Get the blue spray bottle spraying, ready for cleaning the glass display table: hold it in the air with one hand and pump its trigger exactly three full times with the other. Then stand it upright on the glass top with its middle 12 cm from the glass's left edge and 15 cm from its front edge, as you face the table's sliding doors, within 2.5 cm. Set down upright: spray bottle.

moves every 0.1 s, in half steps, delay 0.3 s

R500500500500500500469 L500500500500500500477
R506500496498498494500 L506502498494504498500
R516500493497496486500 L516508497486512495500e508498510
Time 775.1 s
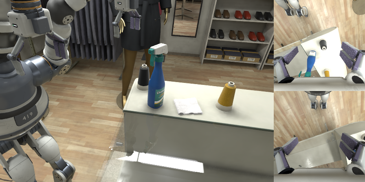C534 R433562378500600500554500584120e384534343 L490562453500600500554500584120e437535425

R529500487493492476500e489500483 L526514495478520493500e515498519
R539500484491490470500e487502479 L534518494474524491500e519498523
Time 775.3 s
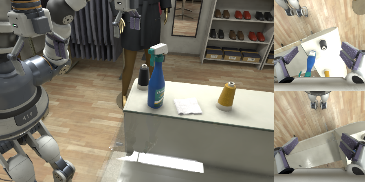C534 R433562378500600500554500584120e384534343 L490562453500600500554500584120e437535425

R545502480490488465500e489506473 L538520492470526489500e521498529
R545500480490488465500e491508468 L540520492468526489500e522498533
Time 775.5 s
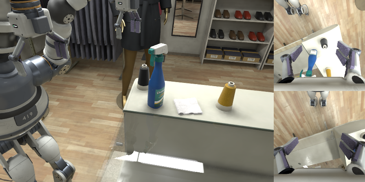C534 R435562377506600499552498585114e383534342 L492563452502600494558504581096e437535426

R543502480490488465500e498514462 L540520492468526489500e524500535
R543500482492488466500e500518460 L541520490470526489500e526500537
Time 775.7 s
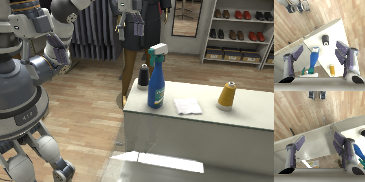C534 R439562375516599496549496587089e382534340 L495565452504599485565509575097e439535428

R545502480492488464500e502522458 L541520490470526489500e526504541
R545500480490488463500e504524458 L539520490469526487500e528504543
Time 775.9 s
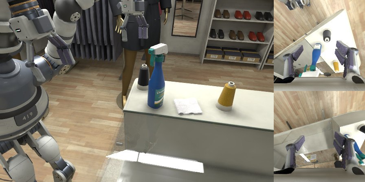C534 R444562373528596493545493589089e382535338 L499567451506597474572514568097e441535431

R545500480490488463500e506526458 L539520490469526487500
R545500482492488466500e508530458 L539520490468526489500
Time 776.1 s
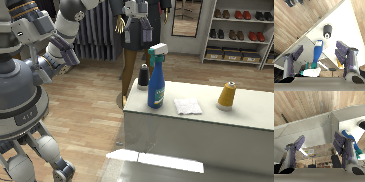C534 R448563372539592492540491591089e382536334 L503569450506593465578518560097e444535435

R545500482492488466500e504530458 L539522488468526489500
R545500480492488466500e498526462 L539522488468526489500
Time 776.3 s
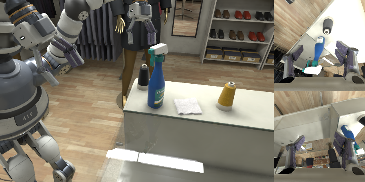C534 R452563370550586490535490593089e382539330 L507570449506589455584520551097e447535439

R543498480490490465500e492520466 L537520488469526487500
R543500480490490465500 L535522488470526489500
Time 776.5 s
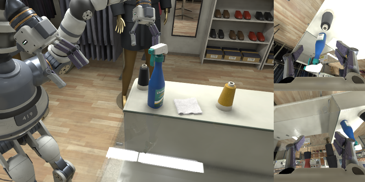C534 R457563368560580490531489595089e383541326 L510572448504583445589522541097e450536444

R543500480490488465500 L535522486470526489500
R543500482492488466500 L535524484468526489500
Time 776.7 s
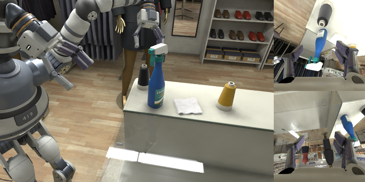C534 R461562366569572490525488596089e383544322 L514575447502577436593522530097e454538449

R543500482492488466500 L533524481468526489500
R543500482490488465500 L531524479468526489500
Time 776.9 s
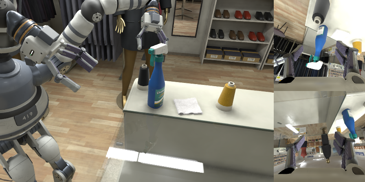C534 R465562364577563490521489597089e382546319 L517577445499571429596521519097e458541453

R543500480490488465500e503538468 L527524477468526489500
R541500482490488465500 L525526475468526489500
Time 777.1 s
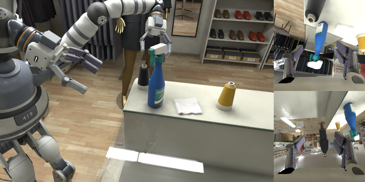C534 R469562362584553492516490598089e381548316 L521579444494563422598519508097e462545458

R539500482492488466500 L517526473468526489500e536568538
R535498484490488463500e499536472 L509522472468526489500e530568541
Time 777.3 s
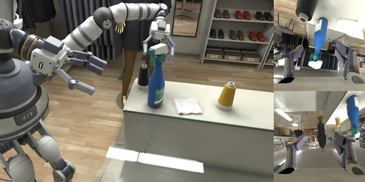C534 R474562361590543494511492599089e380551313 L524581442489555417599516497097e466550462

R527498487491490468500e495532476 L503516478472524491500e520564537
R518500493493490474500 L499510484476520491500e521560529
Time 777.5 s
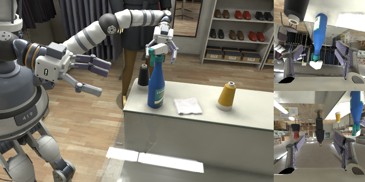C534 R478562359595532496506494600089e381555310 L526584439483547413598511487097e471557465

R510498496495494482500 L500504492484512493500e509540518
Le506520510
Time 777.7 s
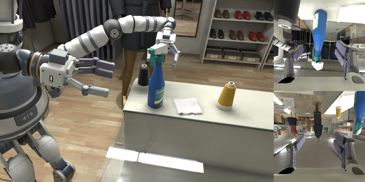C534 R481562357598521499502497600089e381558308 L526586436477538411597506477097e474564469

hold
hold
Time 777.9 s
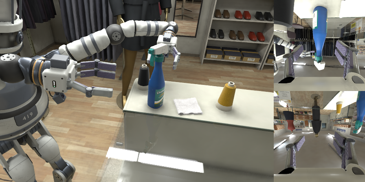C534 R483562357599513502498499600089e381561306 L526587435472532410596501470097e476570472

L500502500
hold
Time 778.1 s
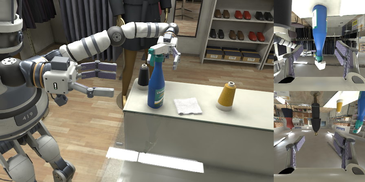C534 R483562357599511502498500600089e381562305 L526587435471531409595500470097e477572473

R500500500
L498502496
